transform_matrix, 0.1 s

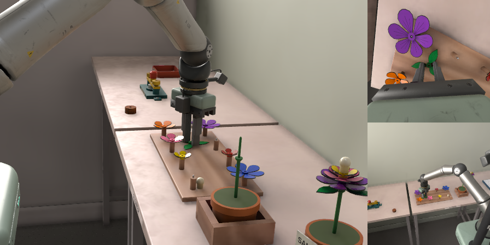R 533 378 876, 0 0 -100, 50 -87 0, 22. Camera 224 -749 1312, 23 92 -32, 97 -23 4
matrix: 0.869 0.495 -0.002 0.533 0.495 -0.869 0.002 0.378 0.000 -0.003 -1.000 0.876; gripper: 0.022

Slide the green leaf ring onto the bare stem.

matrix: 0.869 0.495 -0.001 0.533 0.495 -0.869 0.003 0.378 0.000 -0.003 -1.000 0.875; gripper: 0.019
